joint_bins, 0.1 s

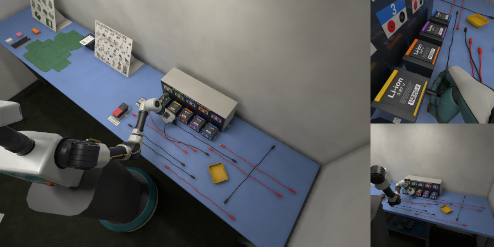R joints 20 11 75 -19 -91 128, 489 -414 25, 45 -1 -89, -52 -81 -26, 0, tips 14 35 105, 18 56 109, 7 45 62, -10 43 56, -22 42 51. Torso joints 442. Base. Camera -205 -626 1207, 48 8 -87, 13 -99 -3

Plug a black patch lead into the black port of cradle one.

121 128 136 126 131 133 0 128 128 128 128 128 128 128 128 128 128 128 128 128 128 128 128 128 128 128
